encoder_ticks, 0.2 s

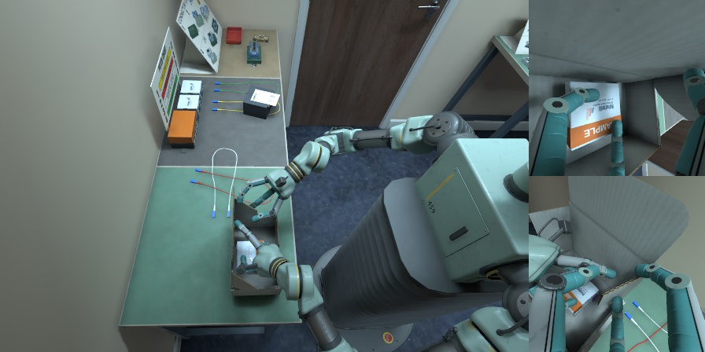R joints 36 32 -34 125 51 -75 144, 576 -94 1044, 78 50 -37, 48 -86 -15, 59, tips 0 -37 146, 33 19 147, -32 20 147. L joints 47 24 -55 103 64 -70 -150, 575 -20 925, 49 -60 -64, 40 -50 77, 98, tips 0 99 136, 32 -18 146, -31 -18 146. Torso joints 401. Base. Camera 577 277 1774, -5 -55 -83, -100 3 4
2457,2415,1661,3468,2634,1197,3688,59,0,-37,146,33,19,147,-32,20,147,2586,2323,1417,3220,2777,1257,338,98,0,99,136,32,-18,146,-31,-18,146,401,0,0,2048

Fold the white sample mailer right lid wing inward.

2457,2335,1646,3478,2550,1086,3779,56,0,-37,147,32,18,147,-31,14,146,2583,2322,1415,3216,2775,1257,337,105,0,99,135,34,-23,147,-33,-24,147,401,0,0,2048
